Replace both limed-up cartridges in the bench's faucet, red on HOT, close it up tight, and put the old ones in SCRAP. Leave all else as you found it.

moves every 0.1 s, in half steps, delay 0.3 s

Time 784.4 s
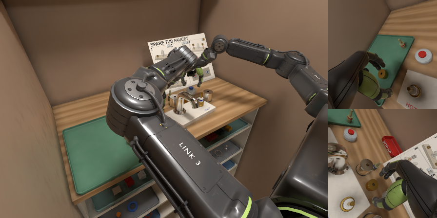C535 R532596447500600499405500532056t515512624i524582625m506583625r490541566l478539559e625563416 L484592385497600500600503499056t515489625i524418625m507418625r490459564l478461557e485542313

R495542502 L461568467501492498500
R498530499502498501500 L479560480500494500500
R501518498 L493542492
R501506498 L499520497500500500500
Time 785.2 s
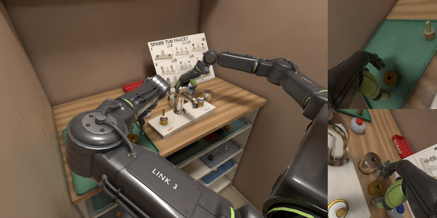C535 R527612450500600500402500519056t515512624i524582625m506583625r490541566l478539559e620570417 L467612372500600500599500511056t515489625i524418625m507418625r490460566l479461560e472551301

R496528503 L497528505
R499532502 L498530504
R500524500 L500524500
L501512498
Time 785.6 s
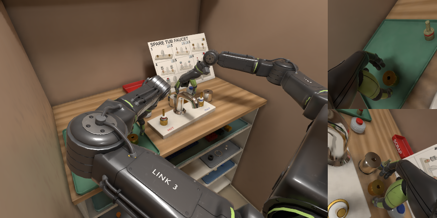C535 R527613450500600500402500519056t515512624i524582625m506583625r490541566l478539559e619571417 L467613372500600500599500511056t515489625i524418625m507418625r490460566l479461560e472552302

R500500496
hold
hold
Rt500507500i500494500m500494500 Lt500494500i500506500m500506500
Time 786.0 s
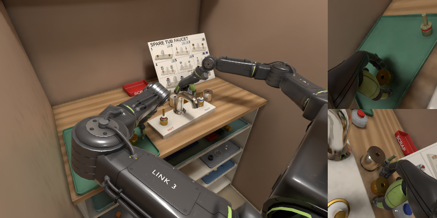C535 R526619451500600500402500519056t515512624i524582625m506583625r490541566l478539559e619573417 L467619373500600500599500511056t515489625i524418625m507418625r490460566l479461560e472555303

Rt500513500i500488500m500488500 Lt500488500i500512500m500512500
Rt500513500i500488500m500488500 Lt500488500i500512500m500512500
Rt500500501i500499500m500499500 Lt500489500i500507500m500507500
Rt501504499i499499499m500500499r500500499 Lt500495499i500501500m500502499
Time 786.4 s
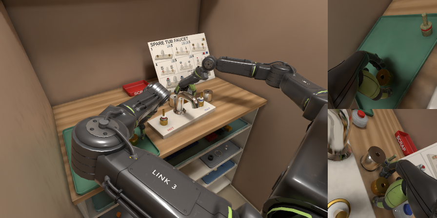C535 R526619451500600500402500519051t515514624i524580625m506580625r490541566l478539559e619573417 L467619373500600500599500511051t515487625i524421625m507421625r490460566l479461560e472555303

Rt501514497i499495499m500496498r500500497l501500497 Lt501487497i499504499m499506498r500500497l500500497
Rt502522494i499490498m500491497 Lt502479494i499509498m499510496
Rt501519495r500500497 Ll501500497
R499494497t501521495i499487498m500489497r500500497l501500497 L499496497t501477494i499513497m500514496r500500497l501499498
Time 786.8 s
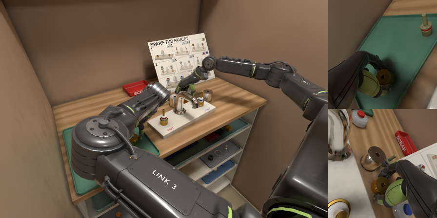C535 R526619451500600500402500519039t515520624i524574625m506574625r490541565l478539559e619573417 L467619373500600500599500511038t515480625i524428625m507427626r490460566l479461560e472555303

R499482497 L500480496t501478494l501499498
R501464498r500500497 L500458496r500500497l500500498e505474498
R502438496r500501497l500500498 L500428496r500499497l500500498
R500416496500498500500 L503406499
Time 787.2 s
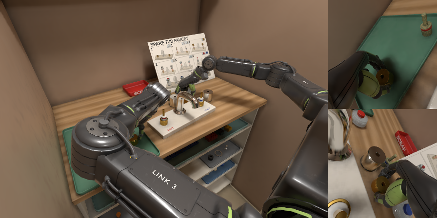C535 R526619451500600500402500519036t515523624i524574625m506573625r490540561l479539555e619573417 L467618373500600500599500511035t515478624i524428625m506427625r490460562l479460556e472555303

R500406496500482500500e475462501 L514402507500496500500i498511497r500499497l500499498
R505410491500462500500t503522494r500501498l500501498e471464499 L531414518500494500500e538450526
R521432472500448500500 L554446539500494500500e556458549
R540454453498442499500 L574474553500492500500i499511498m500512496r500499499l500499498e567482568
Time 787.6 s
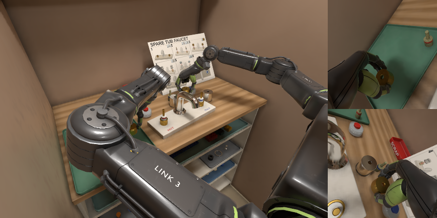C535 R526605451500600500401500516036t515522624i524573625m507572625r490541558l479539553e619569417 L467602373500600500599500511035t515479624i524429625m506428625r490459559l479460554e474548302

R551472443498440499500r499501499l500501499 L584488561500492500500e574500576
R553486435500440500500 L584494561500492500500e575516574
R551504436500446500500 L577504555500494500500r500499499
R545520442498456499500 L569516549500496500500
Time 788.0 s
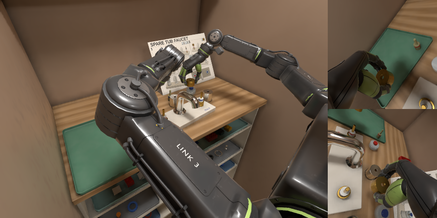C535 R532591444500600500403500477036t515522624i524573625m506572625r490542557l479540551e617564416 L480592383500600500599500517035t515479624i524429625m507428625r490458557l478459552e485540311

R527532464498474499500 L541530530
R511534483 L515538510502498501500
R499520493 L501526498
hold
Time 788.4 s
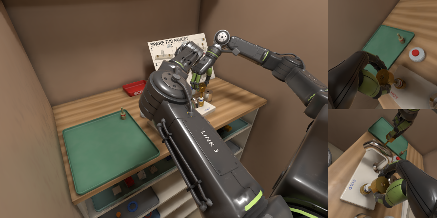C535 R543594432499600500418500443036t516522624i524573625m507572625r490542556l478541551e624566416 L497594396500600499598500521035t515479624i524429625m507428625r490457556l478458551e501544326

hold
hold
hold
R501498498
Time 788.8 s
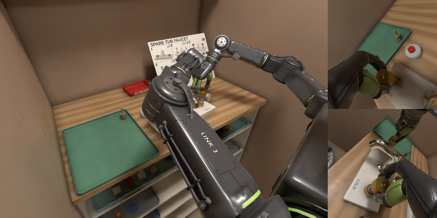C535 R543598431500600500419500442036t516522624i524573625m506572625r490542556l478541551e626569416 L497599396500600500598500522035t515479624i524429625m507428625r490457556l478458551e502547328

hold
R501498498
hold
R500498496
R500498496
hold
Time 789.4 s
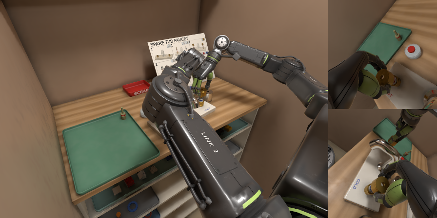C535 R543598432500600500419500442036t516522624i524573625m506572625r490542556l478541551e626569416 L497599396500600500598500522035t515479624i524429625m507428625r490457556l478458551e502547328

R501500498 L499500497e500512504
R501504498 L499504497e499516506
R501506498t501521495i498488497l500501500 L499508497e498516504
R499508497 L499508497
R499508497 L499508497
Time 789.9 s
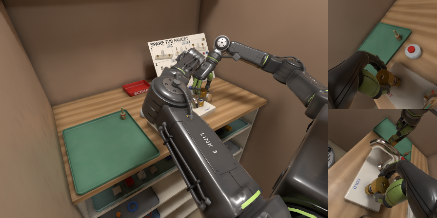C535 R543599432500600500419500442036t516522624i524573625m506572625r490542556l478541551e626569416 L497599397500600500598500522035t515479624i524429625m507428625r490457556l478458551e502548328

R500508496 L499508497
R502508496 L499508497
R501508498 L500508496e498516504
R499508497 L500508496
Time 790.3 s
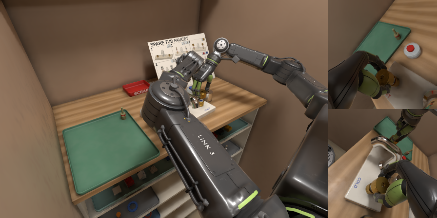C535 R543601432500600500418500442036t515522624i524572625m506572625r490543556l478542551e626570416 L497602397500600500598500522035t515479624i524429625m507428625r490457556l478458551e501551328

R500508496 L500510496
R500506496 L501508498
R501508498 L501508498
R501508498 L502508496
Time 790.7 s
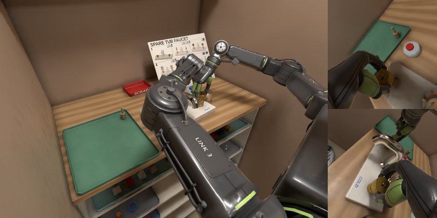C535 R543604432500600500418500442036t515522624i524572625m506572625r490543556l478542551e627571416 L497604397500600500598500522035t515479624i524429625m507428625r490457556l478458551e500553329

R501508498 L500508496
R500508496 L499508497
R500508496 L499508497
R499496497 L499498497
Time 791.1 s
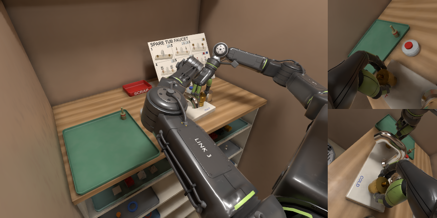C535 R543606432500600500418500442036t515522624i524572625m506572625r490543556l478542551e627572416 L497607397500600500598500522035t515479624i524429625m507428625r490457556l478458551e500554329

R501496498
hold
hold
hold
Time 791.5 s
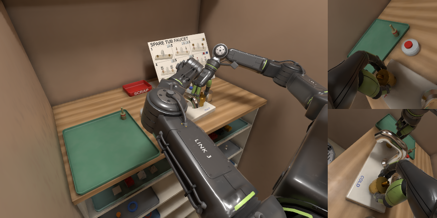C535 R543607432500600500418500442036t515522624i524573625m506572625r490543556l478542551e627573416 L497607397500600500598501522035t515479624i524430625m507428625r490457556l478458551e500555329

hold
Rt503521494
R502500496 L501500494
R504504497500510500500 L501504489501510498500
R504504497501548498500 L500504491501548498500
R504504497501584498500 L501504494498584499500
R503502495500594500500 L500504496498594499500e429506446
R502502496500594500500 L500504496500594500500
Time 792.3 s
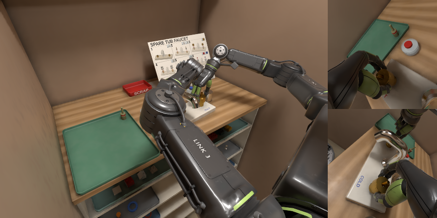C535 R543607432499600500417499444035t515523624i524573625m506573625r490543556l478542551e628573416 L497608396500600500598500519035t516480624i524430625m507429625r490457556l478458551e498555328

R502502496500590500500 L500504496500590500500
R502502496502588501500t503519495i498486497e509484496 L499504497498588499500
R500502496503590499500 L497504496499590497500
R500502496501592498500e469506511 L498504495499594497500t498477494
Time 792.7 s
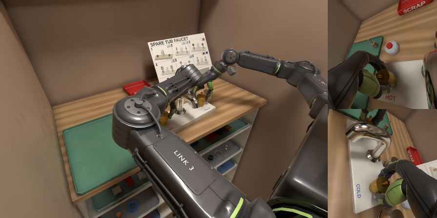C535 R544607431500600500400500507035t515523624i524573625m506573625r490543556l478542551e640572413 L497608396499600500589501455035t517479624i524429625m507429625r490457556l478458551e484555317

R500502496500596500500 L500504496498596499500
R499502497500592500500 L499504497501592498500
R499502497501586498500e431488512 L497502496501588498500e486526484
R499500497501584498500 L497502496501584498500
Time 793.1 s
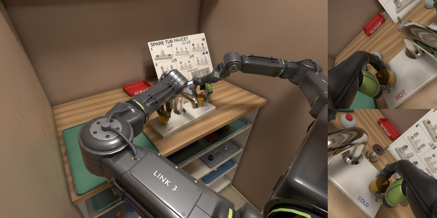C535 R544607431500600500426500568035t516523624i525573625m506573625r490543556l478542551e638570414 L497608396500600500541500409035t517479624i524429625m507429625r490457556l478458551e473558305

R499500497501584498500e423488506 L499502497501584498500
R497502496501586498500e419476501 L499500497501586498500e516550531
R497502496501586498500e421462496 L498500499501588498500
R497502496501588498500e420448489 L498500499501590498500
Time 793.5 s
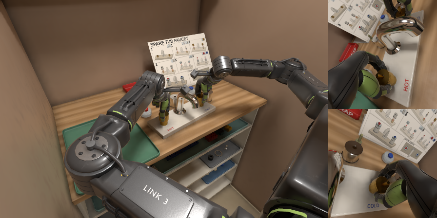C535 R544607431499600499484500599035t516522624i525573625m506572625r490543556l478542551e624569416 L497608396500600500476500403035t516479624i524430625m507429625r490457556l478458551e470564301

R499502497501584498500e429448484 L498500499500586500500
R499500497501554498500 L498500499501556498500
hold
hold
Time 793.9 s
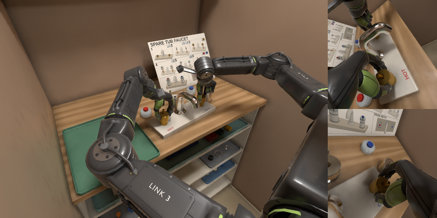C535 R543608431500600500547501588035t515522624i525573625m506572625r490543556l478542551e608561415 L497608396500600500422500437035t516479624i524429625m507429625r490457556l478458551e476571310

hold
R500498500t501511498i499494499m500495499e499486497 L500498500t499488498i499506499m500506499
R499494502500492500500t499500500i500499500m500499500e506476496 L497496501502492501500t501500500i500500501m500501500
R499494502500458500500t500498500i500502500m500502500e529462497 L497496501501458503500t500502500i500498500m500498500
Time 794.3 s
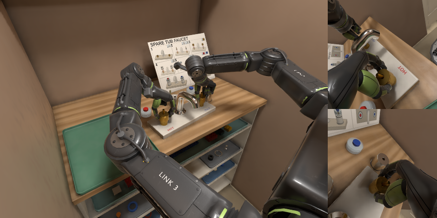C535 R543608431500600500567500574035t515522624i525572625m506572625r490543556l478542551e602558414 L497608396501600500410500457035t516479624i524429625m507428625r490457556l478458551e481571317

R500496500500424500500t500497500i500505500m500504500e556464500 L498496499499424502500t500504500i500496500m500496500
R502496496500414500500t500493500i500509500m500509500r500499502l500499501 L500496496500412500500t499508500i500490499m500490500r500501502l500501501
R503496495499414502500t499493500r501497503l501498505 L501496494502412501500i499490499m500492500r500503503l501503503
R502496496499414502500i499504500m500505500r500498506l500499503 L502498496502414501500t499504500i499494500m499495500r500502506l500501504
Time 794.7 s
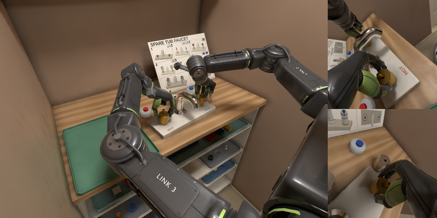C535 R543607431500600500556500583039t515519624i525572625m506573625r490543556l478542551e605552414 L497608397500600500416499445038t517481624i524427626m507428625r490457556l478458551e478571313

R501498498499416502500t500498500r500499504l501498506 L501500498500416500500r500501504l500501503
R499498497499416502500r500500503 L501500498500416500500i500501500r500500503l501500506
R499498497500412500500r500500502 L499498497500412500500r500500502e510474512
R502498496500408500500r500500502 L500496496500406500500r500500502
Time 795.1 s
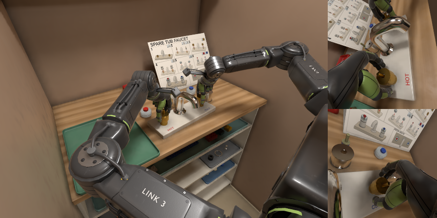C535 R543607431500600500494500600054t515512624i524581625m506581625r490540559l478540554e622552414 L497608396499600500467500406055t516488625i524417625m507419625r490460559l478460553e470567302

R502498496499408502500r500500502l500500502 L500496496502406501500r500500502
R501496498499412502500r500500502 L501498498502412501500r500500502
R498496499499416502500r500500502 L501498498500416500500r500500502
R499498497499420502500r500500502e502510501 L500498496499418502500r500500502e551486555
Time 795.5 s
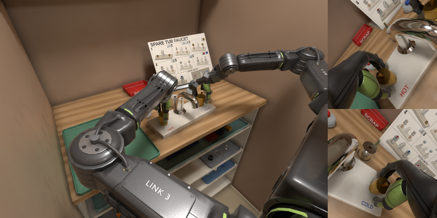C535 R543607431501600500433501574055t515512624i524581625m506581625r490540563l478539558e637558413 L497608396500600499532499405054t515488624i524419625m506419625r490460563l479461559e472561303

R499498497499420502500l501500500 L500498496499418502500
R501496498499418502500e471536512 L501498494498416499500
R501496498500408500500e448548518 L503500495498408499500
R501500498498400499500 L502500496498400499500
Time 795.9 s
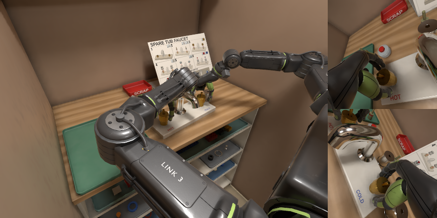C535 R543607431501600500402501519054t515512624i524581625m506581625r490540565l478539560e641561412 L497608396500600501582500443054t515488624i524418625m506419625r490460565l479460559e480557314

R499498497499430502500 L503500495498430499500
R500498496500472500500 L503500495498472499500
R501496494501494498500
hold
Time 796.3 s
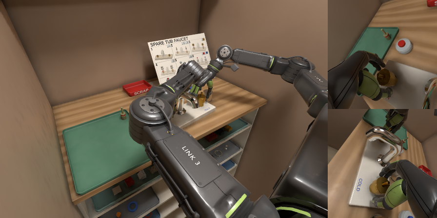C535 R543607431500600500412500453054t515512624i524581625m506581625r490540566l479539560e631568415 L497608396500600501600500510054t515488624i524418625m506419625r490460566l479460559e494559326

Rt500504500i500496500m500497500 Lt500496500i500504500m500504500
Rt500512500i500488500m500488500 L501498498500502500500t500488500i500512500m500512500
R501498498500502500500t500512500i500488500 Lt500488500i500512500m500512500
Rt500511500i500493500m500490500 Lt500493500i500507500m500504500
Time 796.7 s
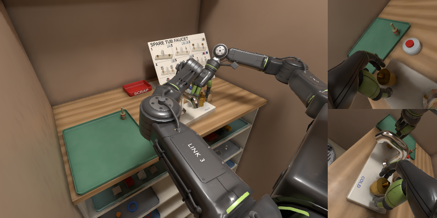C535 R543607431500600500419500442054t515512624i524581625m506581625r490540566l479539560e628569416 L497608395500600500598500522054t515488624i524418625m506419625r490460566l479460559e497559328

Rt500502499i500500499m500500499r500500499l500500499 L500498496500502500500t500496499i500501499m500500499
R501498498503534499500t501511498i499497499m500497498r500500497l500500498 L499498497500534500500t501487497i499505499m500503498r500500497l500500498
R501498498503578499500t502519495i499492498m500492497l501500497 L498498499500576500500t501479495i499509498m500509497e443486458
R500496496502594501500t502519495i499490498m500491497r500500497e564486485 L497496496502594501500t501479495i499510498m500509497l500500497
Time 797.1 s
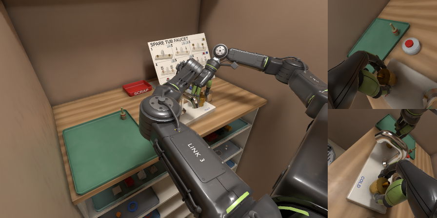C535 R543607431500600499418500443038t515520625i524572626m506573626r490540566l479539560e628569416 L497608396500600500598500521038t515481625i524427626m506429626r490460566l479460559e497559328

R499496497502590501500t502520495i498486498m499487497r500500497l501501497 L497496496503590499500t501477494i499512498m500511497r500500497
R499496497502586501500t503520495i498486497r500500497 L496498498501586498500m500511497l501500498
R499496497502586501500r500500497l500500498 L498498499500586500500r500500497l501499498
R498496499502586501500r500500497l500500498 L498498499500586500500i498512497r500500497l501499498e454510445
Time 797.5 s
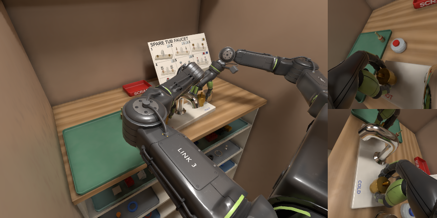C535 R544607431501600500401501485036t514523624i524573625m506574625r490540563l479539557e638567414 L497608396500600500597500476035t516478624i524427625m506428625r490460563l479460557e487557321

R500496500500588500500l500500498 L498498499501588498500
R501496498500592500500e461484510 L500498500501592498500r500499497l500500498e464518452
R500496500502594501500i498488497r500501498l500501498 L500498500501594498500e473514461
R500494500502590501500 L501496498501590498500l499500498
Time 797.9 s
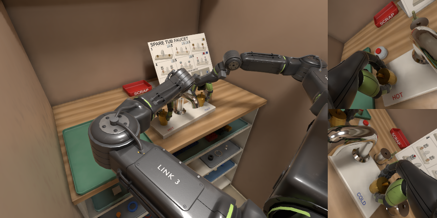C535 R543607431500600500412500547035t515522624i524572625m505572625r490540560l479539555e641565413 L497608396500600499562500422035t516479624i524428625m506429625r491460560l479460554e476558309

R501494498502586501500 L501496498501588498500
R500496500500584500500t501522494m500490496r500501499l500501499e420486507 L501496498501586498500r499499499l500499499
R500496500501586498500 L503496499502586496500
R501496498501586498500e417470496 L501494498501586498500e527544543
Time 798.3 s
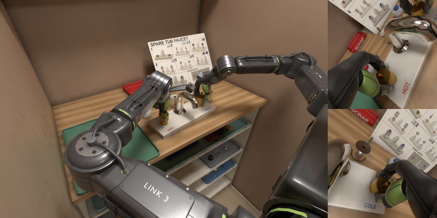C535 R543608431500600500463500593035t516522624i524572625m505572625r490540557l479540552e630562415 L497608396499600499499499400035t516478624i524428625m506429625r491459557l479460552e470562301

R501496498500586500500i499489498m501491497r499502499e420446486 L501494498501588498500r500499499l500499499
R501496498501588498500e419442479 L501494498501590498500
R501494498501566498500e440460481 L503494499503568499500
R501494498500530500500 L503494499502532501500
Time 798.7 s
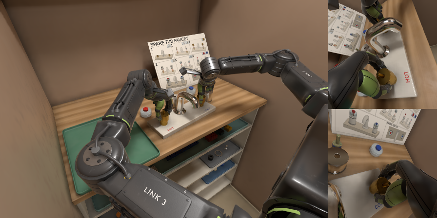C535 R543608431500600500526500597035t515521624i523571625m505572625r490541557l478541551e613558416 L497608396500600500439499421035t516478624i524428625m506429625r490458557l478459551e473571306

L502494496
hold
Rt505523494
hold
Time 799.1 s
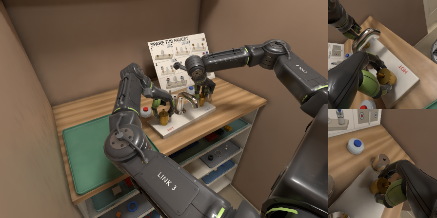C535 R543608431500600500567500575035t513521624i524571625m507572625r490543556l478541551e602550412 L497608397500600500409500458035t516479624i524428625m506429625r490458556l478458551e482572317

hold
L502492496
hold
hold
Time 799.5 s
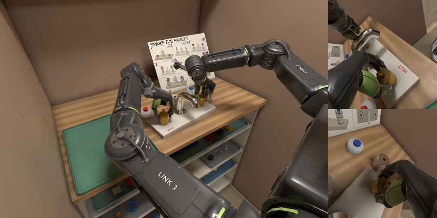C535 R543608431500600499567500575036t514521624i524571625m507572625r490543556l478541551e602550412 L497608396500600500409500458035t516479624i524428625m506429625r490458556l478458551e482572317

Rt503516497i499493499m499493498 L502492496500498500500t499484497i499508499m500507498
R502494496502492501500t501505499i500498499m500498499e500484496 L502492496500490500500t500495499i500502499m500502499
R502494496502460501500t500499500i500501500m500501500e524474497 L500492496500460500500t500501500i500499500m500499500
R500496496500426500500t500497500i500503500m501504500 L500494496500426500500t501503500i500496500m500497500
R500496496500412500500t499495500i500506500m500506500 L500498496500412500500t501505500i500494500m500494500
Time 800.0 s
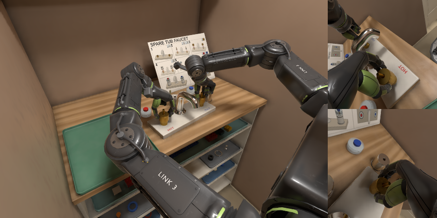C535 R543608431500600499567501575036t514521624i524571625m506572625r490543556l478541551e602550412 L497608396500600500410499457035t516479624i524428625m506429625r490458556l478458551e481571317

R500498496500412500500t499492500i500510500m500509500r500499502l500499504 L500502496499412502500t501509500i500491500m500490500r500502503l500501501
R501500498500416500500t500494500i499508500m500506500r500498506l500499503 L499502497499414502500t500507500i500494500m500492500r500502506l501502505
R501500498498418499500i499504500m500503500r500499505l501498506 L499500497502414501500t499503500m500496500r500501505l500502504
R501498498497416501500r500497504l501499504 L499500497502414501500r500500503l501502506
